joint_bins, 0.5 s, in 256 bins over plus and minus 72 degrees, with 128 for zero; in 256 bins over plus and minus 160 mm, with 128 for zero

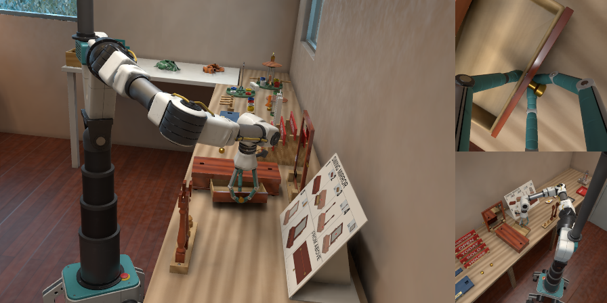R joints 52 79 -70 102 -96 70 -48, 426 -375 42, 5 11 -99, -34 -93 -12, 7, tips 0 -18 200, 5 4 198, -4 4 198. Torso joints 456. Base. Camera -259 -1526 784, 43 81 -39, 90 -43 9

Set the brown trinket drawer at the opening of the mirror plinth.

127 127 128 129 127 126 133 20 128 129 128 128 128 128 128 128 128 128 128 128 128
